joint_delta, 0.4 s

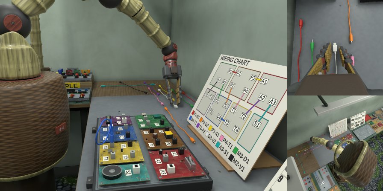R joints -49 46 40 45 -30 65 131, 567 432 834, 21 -45 -87, -91 -42 0, 25. Torso joints 256. Base. Camera 711 -701 1160, -25 93 -26, 96 26 1

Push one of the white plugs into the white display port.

R505499505503496491501500 B500500500
